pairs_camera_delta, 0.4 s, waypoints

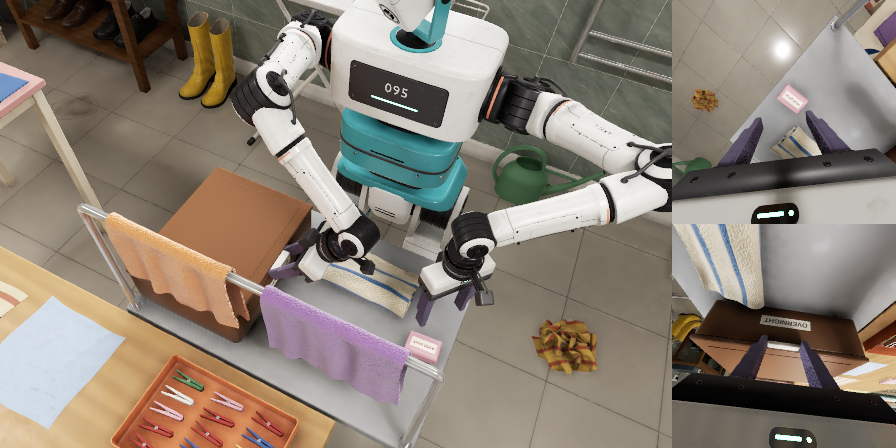R -115 83 1132, -61 23 76, -44 70 -56, 60. L 212 176 1043, -4 61 79, -91 30 -28, 80. Base. Camera 1066, 4 -61 -79

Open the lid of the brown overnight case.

R: position x=+0 y=-11 z=-13 rotation rx=+0.0 ry=+0.1 rz=+0.1 grip=-7 | L: position x=+0 y=+0 z=+0 | base forward=+0 left=+0 turn_left=+0.0
